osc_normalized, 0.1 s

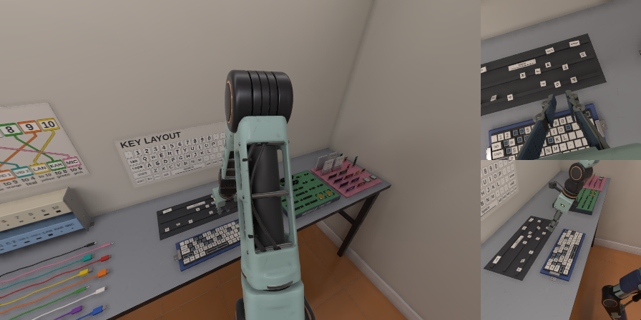R 496 -174 72, 37 -8 -93, -17 -98 1, 25. Camera -7 84 716, 68 -47 -56, -57 -82 0

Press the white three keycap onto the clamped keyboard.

[0.096, -0.060, -0.030, -0.022, -0.089, 0.002, 0.63]
